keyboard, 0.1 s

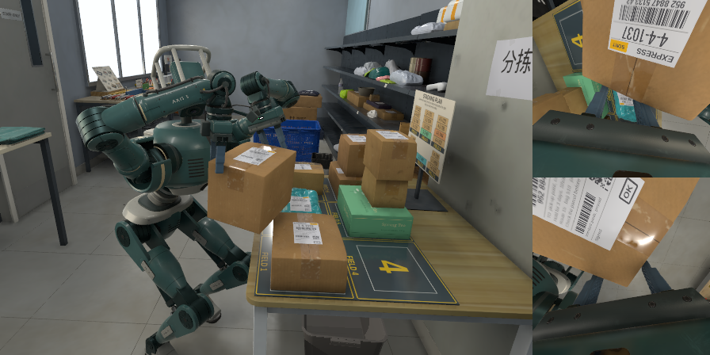R -124 279 875, -7 100 -2, 31 0 -95, 68. L 37 280 1047, 36 93 -10, -84 37 41, 44. Base. Camera 1307, 1 34 94, 100 -3 0

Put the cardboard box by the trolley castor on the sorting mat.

R> x15 L> x1 B 24 -12 3.3
